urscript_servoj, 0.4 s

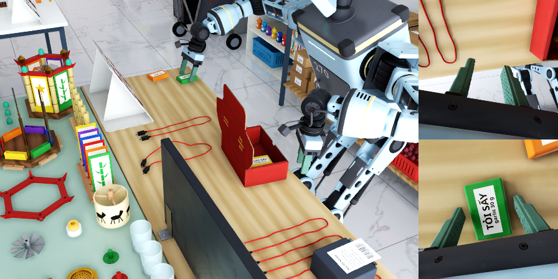R joints 105 86 -98 92 91 -50 -7, 474 -566 25, 33 7 -94, 21 -98 0, 74. L joints 125 75 -97 124 91 -87 31, 414 349 150, 5 -2 -100, -30 -95 1, 40. Torso joints 409. Base. Camera 1075 1281 987, -30 -77 -56, -94 35 1
servoj([1.8254, 1.4974, -1.7141, 1.6001, 1.5881, -0.8759, -0.1249]) # right
rq_move(84) # right
servoj([2.1883, 1.3034, -1.6934, 2.1589, 1.5961, -1.5203, 0.5462]) # left
rq_move(162) # left
set_torso([0.409])
set_base([0.000, 0.000, 0.0000])

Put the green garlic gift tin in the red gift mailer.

servoj([1.8151, 1.4925, -1.7179, 1.5967, 1.5867, -0.8586, -0.1239]) # right
rq_move(155) # right
set_base([0.000, 0.000, 0.0001])
